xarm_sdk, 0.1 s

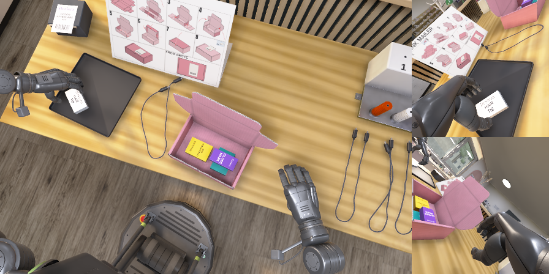R 498 -229 1024, 53 32 -78, 47 66 59, 36, tips 15 21 124, 21 72 126, 4 72 125, -12 73 122, -27 75 109. L 403 523 926, 0 0 -100, -86 51 -1, 64, tips 15 -7 124, 21 -86 126, 4 -86 125, -12 -86 122, -28 -89 109. Base. Camera 333 -74 1823, 19 12 -97, 50 -86 -1
right.set_servo_cartesian([498.1, -228.9, 1024.5, 143.1, 11.3, 135.9])
right.set_gripper_position(319)
right.move_thumb(14.7, 21.2, 123.9)
right.move_index(20.8, 72.2, 125.7)
right.move_middle(4.0, 72.4, 125.4)
right.move_ring(-12.3, 73.1, 121.6)
right.move_little(-27.5, 74.6, 109.1)
left.set_servo_cartesian([402.8, 523.2, 925.9, -179.7, -0.1, -120.6])
left.set_gripper_position(568)
left.move_thumb(14.6, -7.1, 124.4)
left.move_index(21.4, -86.2, 125.7)
left.move_middle(3.8, -86.4, 125.4)
left.move_ring(-12.3, -86.5, 122.0)
left.move_little(-27.7, -89.0, 109.3)
base.move(0.0, 0.0, 0.0)

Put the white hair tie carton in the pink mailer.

right.set_servo_cartesian([498.2, -228.9, 1024.3, 143.1, 11.2, 135.9])
right.set_gripper_position(321)
right.move_thumb(14.6, 21.3, 123.9)
right.move_index(20.8, 72.4, 125.7)
right.move_middle(4.0, 71.6, 125.5)
right.move_ring(-12.3, 72.4, 121.7)
left.set_servo_cartesian([403.2, 522.9, 900.0, -179.7, -0.2, -120.6])
left.set_gripper_position(571)
left.move_thumb(14.6, -7.5, 124.4)
left.move_index(21.4, -85.9, 125.7)
left.move_little(-27.7, -89.7, 109.3)
base.move(0.1, -0.2, 0.0)
